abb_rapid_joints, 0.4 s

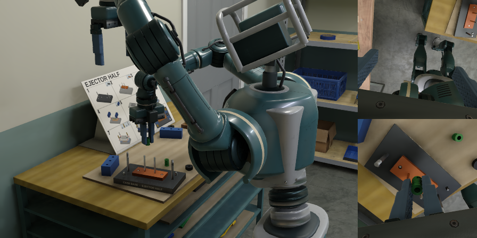R joints 112 21 -110 94 -70 77 -88, 462 -60 145, 1 0 -100, -43 -90 0, 15. L joints -15 147 54 79 145 -115 38, 347 231 496, 0 0 -100, 0 -100 0, 110. Torso joints 411. Base. Camera -332 1073 713, 48 -81 -34, -86 -51 0
T_ROB_R: MoveAbsJ [112.0,21.1,-110.1,93.6,-70.2,77.5,-87.6], vmax, fine, tool0;
T_ROB_R: g_MoveTo 15.0;
T_ROB_L: MoveAbsJ [-15.3,146.9,54.3,78.6,144.7,-115.3,38.3], vmax, fine, tool0;
T_ROB_L: g_MoveTo 110.0;
Set_torso [410.6];
Set_base [0.0,0.0,0.0];

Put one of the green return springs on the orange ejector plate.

T_ROB_R: MoveAbsJ [109.8,16.8,-108.5,92.1,-71.0,77.2,-93.5], vmax, fine, tool0;
T_ROB_R: g_MoveTo 11.1;
Set_base [0.0,-0.1,0.0];
